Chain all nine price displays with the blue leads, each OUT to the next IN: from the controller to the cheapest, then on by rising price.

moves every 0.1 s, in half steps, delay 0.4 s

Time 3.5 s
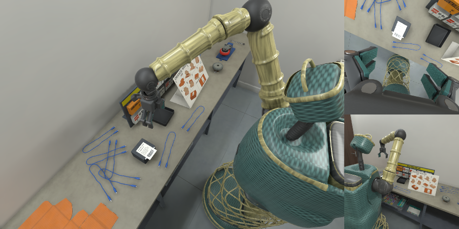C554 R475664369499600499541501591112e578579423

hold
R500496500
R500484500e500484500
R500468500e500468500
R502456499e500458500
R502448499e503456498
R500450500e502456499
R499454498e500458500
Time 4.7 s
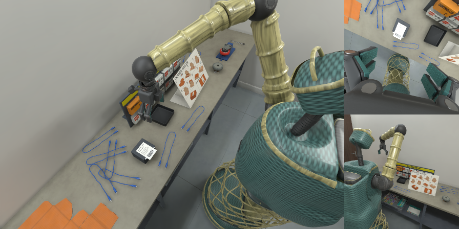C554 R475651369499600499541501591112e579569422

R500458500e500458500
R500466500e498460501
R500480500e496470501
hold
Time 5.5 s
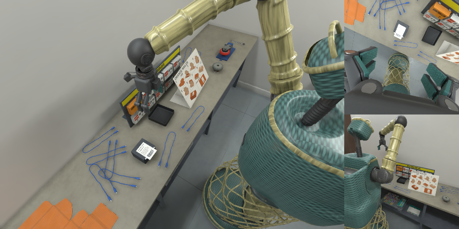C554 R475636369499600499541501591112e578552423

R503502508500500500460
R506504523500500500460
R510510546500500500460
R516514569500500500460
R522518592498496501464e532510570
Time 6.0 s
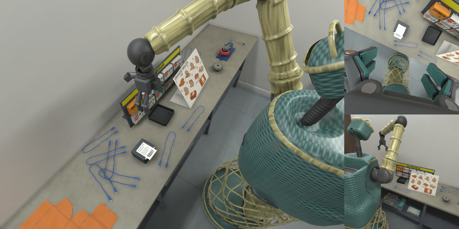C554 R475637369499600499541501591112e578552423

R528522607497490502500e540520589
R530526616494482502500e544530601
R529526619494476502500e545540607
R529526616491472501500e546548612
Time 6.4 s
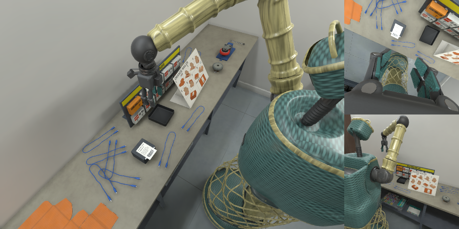C554 R477639378500600499541501591060e582552428

R529526616490468502500e547556609
R529526616488464501500e547564606
R529526616488462501500e544572601
R528526614487462499500e542574592
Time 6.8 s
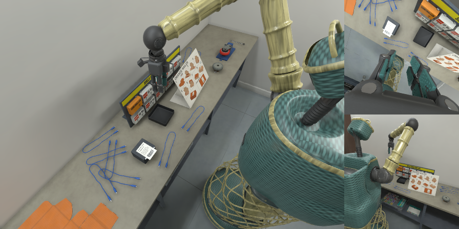C554 R483644402498600495530505595040e591558450

R530526613489460498500e535574583
R529526612488458496500e531574573
R529526612487456495500e526572562
R529526612487456495500e519566552
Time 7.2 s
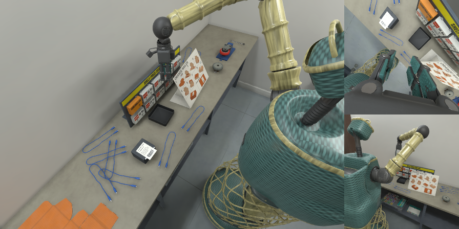C554 R490650427499599486504514599040e601572473

R529524612487458495500e512560542
R528524610487458492500e504552534
R530524610489458491500e497546527
R529524612492458491500e493542522
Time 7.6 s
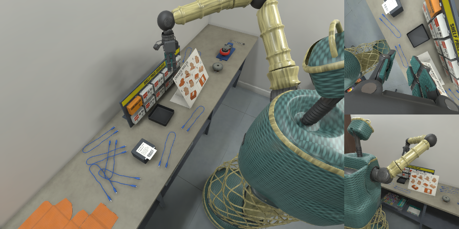C554 R496656452506597476474524593040e608588490

R529526611492460491500e488538518
R530524613492462489500e482532513
R528526614493464490500e477514502
R526530614496466491500e469482483
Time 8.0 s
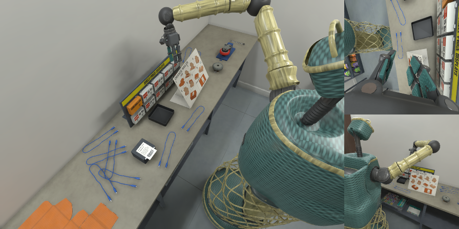C554 R503662477519594470448535578040e611601498

R523530610496470491500e455464470
R519538604497474492500e451478475
R512550599501480494500e450498484
R503564581e455518495
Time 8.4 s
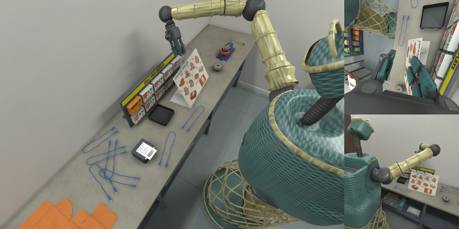C554 R509668502533590471431544557040e608608501

R494568558503496498500
R486562532503498500500
R482550513
R486532500
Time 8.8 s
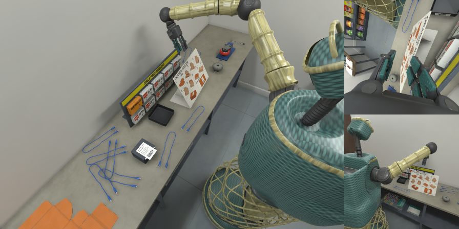C554 R514678525543587475424550541040e599605497

R492520499
hold
hold
R499498498
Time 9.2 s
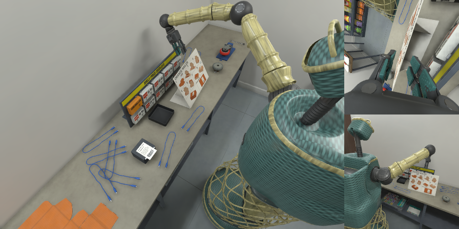C554 R512691534544587476423550540040e592611498

hold
hold
hold
hold
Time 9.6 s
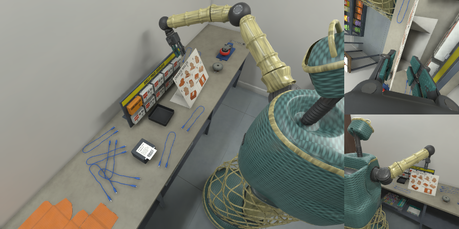C554 R511694534544587476423549541040e590612498

R499496496
hold
hold
hold
R505508497
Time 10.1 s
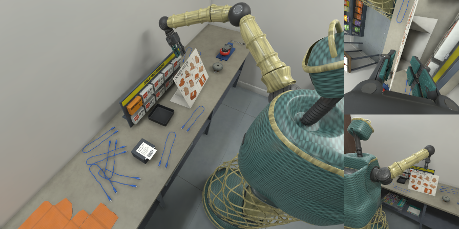C554 R511694534543587477423549541040e590612498

R510518493
R518532490
R522542487
R526550485e525514514
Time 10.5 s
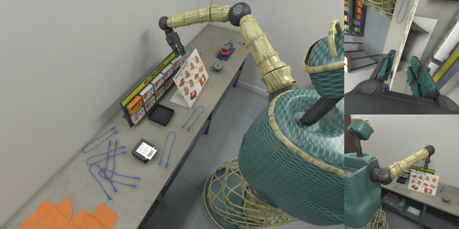C554 R511694534543587477423549541040e590612498

R526550485e523516516
R524546486e522514514
R521540488
R515528490
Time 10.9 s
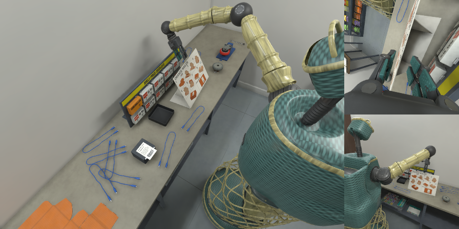C554 R515702532544587477423549541040e593613499

R510518493
hold
hold
R499498498500500500460
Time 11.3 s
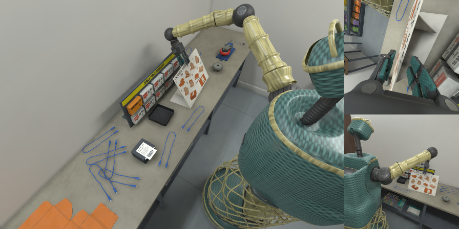C554 R520712529543587477423549541040e598616502

hold
hold
hold
hold
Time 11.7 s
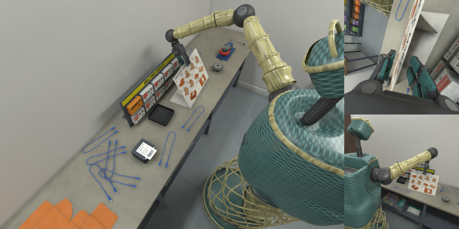C554 R521713529543587477423549541040e599617503

hold
hold
hold
R503492498
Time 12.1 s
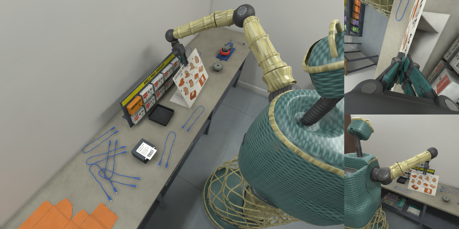C554 R521713529544587476423550541003e599617503

R505484497
R507468493
R510452490
R515434487
R519422482e537470496
R523412470499502498500e545466495
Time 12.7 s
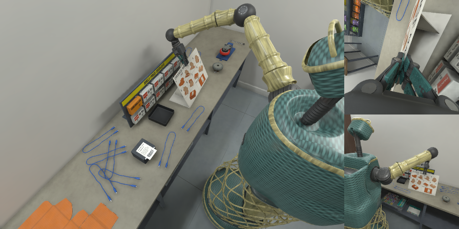C554 R522712529543587477423549541003e600616503

R525408456499504498500e548460491
R523414435499506498500e550458487
R521426417499510498500e548462489
R517446403499512498500
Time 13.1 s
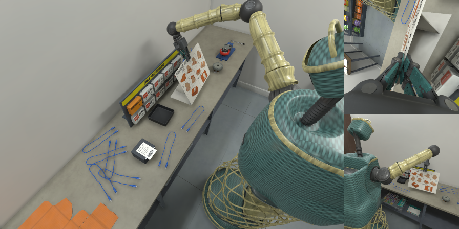C554 R525698526543587477423549541003e606610502

R513464396499512498500
R511478390499514498500
R510482388499514498500e525480490
R510484388499514498500
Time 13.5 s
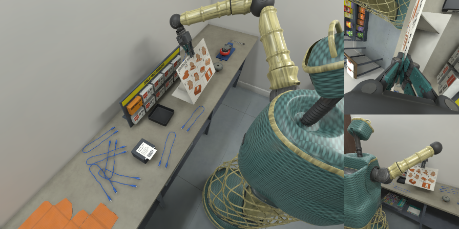C554 R530681511542587474426549545003e617601500

R510486388499516498500
R509486387499516498500
R509486387499514498500e510478486
R508486389499512498500
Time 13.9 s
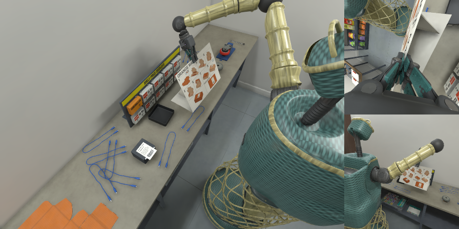C554 R533677488539587471430549553003e625595497

R507486395497512500500
R507488405497510500500
R505490416499508498500
R504492429499506498500
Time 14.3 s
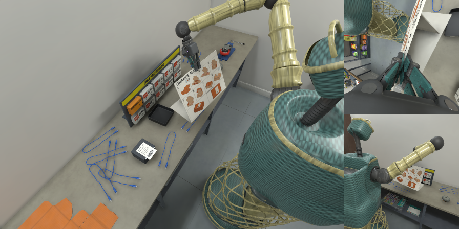C554 R535674465536587467437549560003e628590494

R504492439499506498500e493486490
R503492449
R503494462
R502496474499502498500
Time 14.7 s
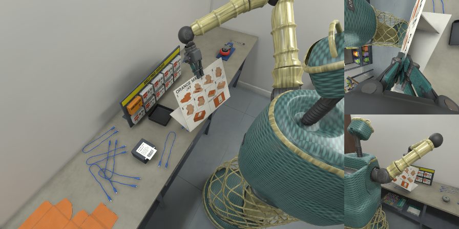C554 R536672446533587464441549564003e628585490

R500496483
hold
hold
hold
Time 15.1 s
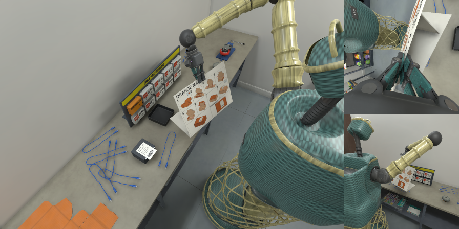C554 R537671436532587463443549565003e627582488

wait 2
B500500504
B500500512
B500500520
B500500528
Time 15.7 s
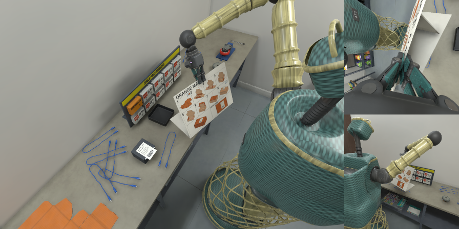C554 R537671435532587463443550566003e627581487

R498498497 B500500537
R498498497 B500500544
B500500551
R498498496 B500500558
